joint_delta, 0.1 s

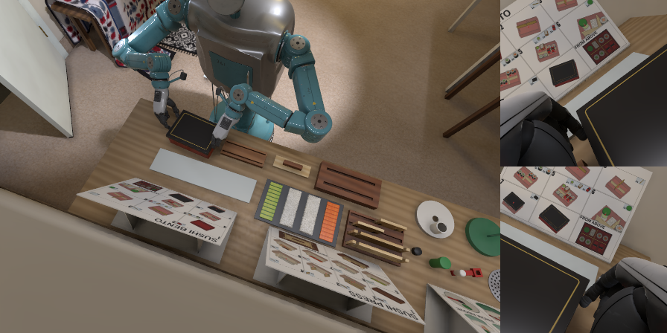R joints 59 43 -46 139 39 -91 75, 476 -113 65, 4 33 -94, 100 1 5, 32, tips 15 14 124, 15 79 126, 6 43 75. L joints 96 40 -87 137 43 -90 100, 471 88 58, 5 -17 -98, -100 -2 -5, 32, tips 15 -14 124, 15 -79 126, 6 -44 74. Torso joints 170. Base. Camera 890 351 969, -37 -10 -92, -40 91 7

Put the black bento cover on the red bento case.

R487508513483528529494499t503500500i502497500m500500500 L514482497478530494499497t508497500i501500500m500500501 T501 B500500500
